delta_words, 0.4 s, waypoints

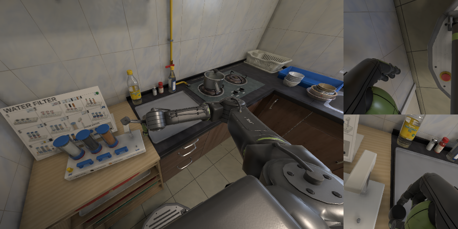R -137 484 358, -24 97 -5, -19 0 98, 14, tips 16 26 124, 15 64 125, 7 45 62, -10 43 55, -22 42 51. L -235 948 -184, 54 61 -59, 69 -71 -10, 96, tips 15 12 123, 21 -106 124, 4 -106 125, -13 -107 122, -28 -104 102. Base. Head -25 45. Camera 1443, 0 71 71, 100 0 0

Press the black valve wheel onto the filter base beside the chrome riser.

R left 52 down 21 near 47 cw 7 close 13t500509498i501491498m500500501r500500500l500500500 L right 0 B500500500 E501500
